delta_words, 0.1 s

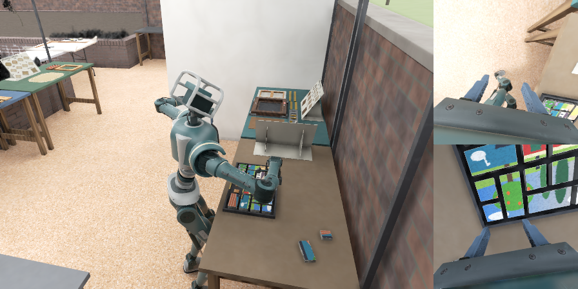R 290 1058 1275, -1 100 0, 21 0 98, 70. L -87 937 1910, 1 100 0, 97 -1 -23, 70. Base. Camera 1983, -1 50 86, 100 1 0

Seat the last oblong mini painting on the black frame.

R right 25 near 59 cw 15 L tipaway 0 B500500500
